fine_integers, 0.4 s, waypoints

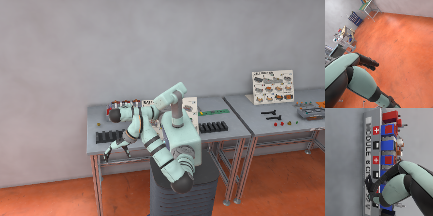R 231 -585 78, -51 -26 -82, 44 -90 0, 7, tips 12 26 104, 13 53 105, 6 37 54. L 400 300 456, 0 0 -100, -100 0 0, 81, tips 13 10 103, 18 -89 104, 3 -90 105. Base. Camera 442 1244 1287, -20 -83 -52, -98 22 4
23119,-58474,7836,27952,6505,-8814,715,1243,2555,10379,1273,5333,10503,553,3728,5354,39951,30011,45563,-22163,22193,9,8060,1269,1032,10331,1784,-8904,10426,342,-8953,10525,0,0,0

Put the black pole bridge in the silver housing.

20518,-60840,15579,29257,2803,-9190,0,1345,3466,10112,1407,4347,10212,549,3727,5341,39943,30017,45567,-22219,22214,19,8060,1268,1032,10331,1784,-8904,10426,342,-8953,10525,19,25,-2
